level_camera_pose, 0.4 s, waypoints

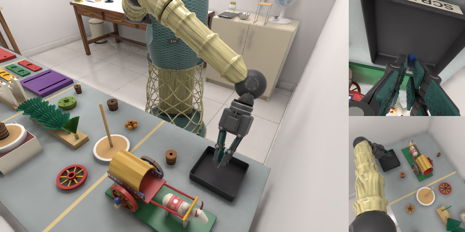R 152 495 402, -30 83 -47, 80 -5 -59, 11. Camera 581, 1 64 77, 100 -2 0
R538624350470583453580495441011

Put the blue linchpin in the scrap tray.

R538627350471584454584499445007
